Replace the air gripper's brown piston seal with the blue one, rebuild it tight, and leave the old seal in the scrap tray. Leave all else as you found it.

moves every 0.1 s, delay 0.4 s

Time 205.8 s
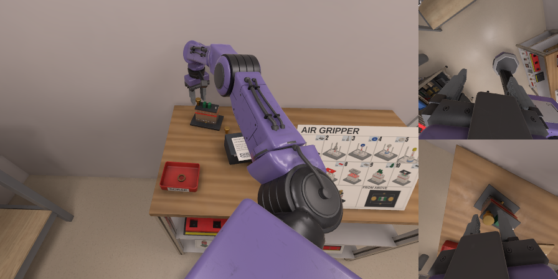C549 R488636423500600500578500562042e517559347 L365542202500600500564500577094e447504200 E450549

R500500500500514500500
R500500500500553500500
R500500500500573500500
R500500500500580500500
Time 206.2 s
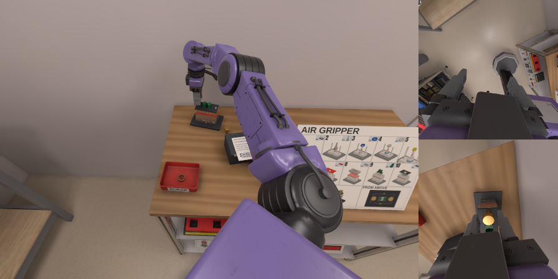C549 R488636422500600500502500600039e519560348 L365542202500600500564500577094e447504200 E450549

R500500500500583500500
R500500500500583500500
R500500500500583500500
R500500499500583500500
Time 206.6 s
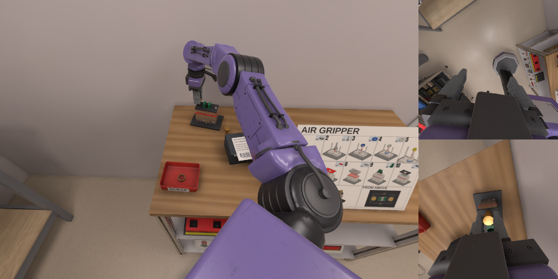C549 R488636423500600500531500595024e519560348 L365543202500600500564500577094e447504200 E450549

R500500499500584500500
R500500499500584500500
R500500499500584500500
R500500499500584500500
